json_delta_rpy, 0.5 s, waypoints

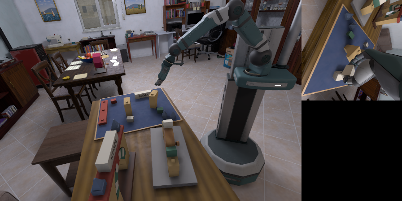R 241 -608 157, -45 -51 -74, 89 -16 -43, 35, tips 15 21 124, 21 71 126, 4 72 125. Base. Camera 1134 -327 589, -79 -32 -53, -32 94 -9

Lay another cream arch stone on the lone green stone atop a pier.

{"arm": {"position": {"x": 68.6, "y": 55.0, "z": 56.3}, "rotation": {"roll": 17.4, "pitch": 10.6, "yaw": 27.6}, "grip": 0.21, "thumb": {"thumb_x": 1.2, "thumb_y": 14.4, "thumb_z": -2.8}, "index": {"index_x": -0.6, "index_y": -10.4, "index_z": -2.4}, "middle": {"middle_x": -0.1, "middle_y": -3.8, "middle_z": -0.9}}}
